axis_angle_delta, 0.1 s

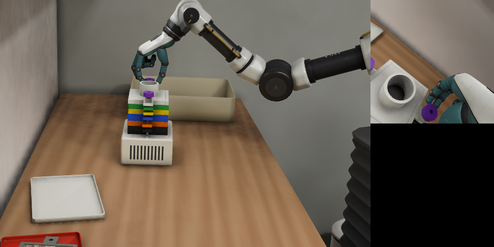R 639 -447 208, -1 -1 -100, 99 -14 0, 32, tips 15 24 124, 24 71 126, 6 70 125, -9 40 66, -21 39 59. Base. Camera 948 1263 623, -23 -93 -30, -97 22 5

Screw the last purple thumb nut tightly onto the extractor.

position: 0.1 -0.1 0.1; rotation: 0.02 -0.01 1.00 24.5; gripper: 2.3; thumb: 0.0 0.4 0.0; index: 0.0 -0.6 0.0; middle: 0.0 -0.5 0.0; ring: 0.0 0.0 -0.1; little: 0.0 0.0 0.0
base: 0.0 0.0 0.0
